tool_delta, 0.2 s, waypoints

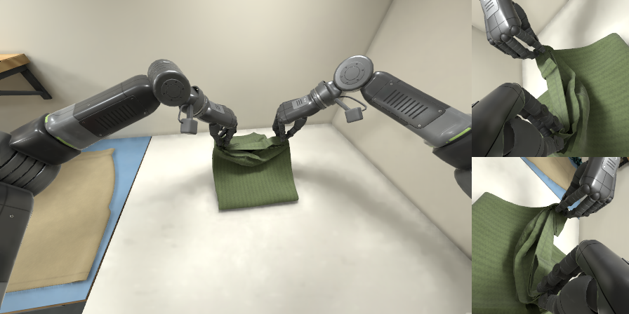R 155 307 405, -1 98 20, -100 -2 3, 0, tips 13 36 125, 23 48 125, 5 50 126, -12 47 121, -28 49 110. L -36 307 380, -5 98 20, -95 2 -31, 1, tips 15 -36 126, 24 -52 126, 4 -53 126, -13 -47 122, -28 -49 109. Base. Head -3 35. Camera 473, 1 70 71, 100 -1 0

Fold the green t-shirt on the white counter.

R502499498500500500500t504526490i497489496m500492496r500501501l500501500 L502500498500500500499t502474490i496514494m501508496r500500500l500499500 B505501500 E500500
